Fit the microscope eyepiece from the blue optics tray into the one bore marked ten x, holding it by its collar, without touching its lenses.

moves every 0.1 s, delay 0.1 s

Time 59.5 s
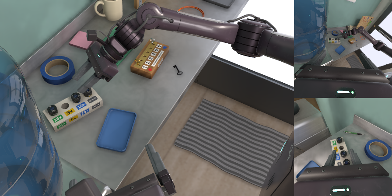C552 R454675408428562468460500592058e577643419 L490604305481550585591476535110e505630204

R519472508500500500540
R516477507499500500538
R513483505
R509489503
R504494501
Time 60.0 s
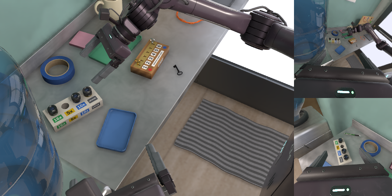C552 R461665411428562468460501592110e582640423 L490604305481550585591476535110e505630204

R502498500
hold
hold
hold
hold
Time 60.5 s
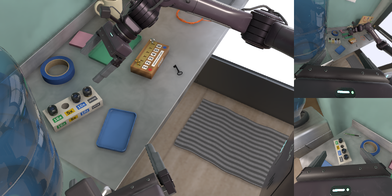C552 R461664411428562468460501592110e582640423 L490604305481550585591476535110e505630204

hold
hold
hold
hold
hold
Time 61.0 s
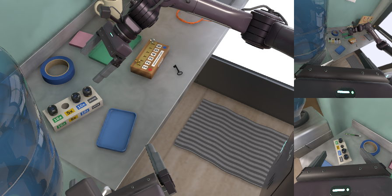C552 R461664411428562468460501592110e582640423 L490604305481550585591476535110e505630204

done
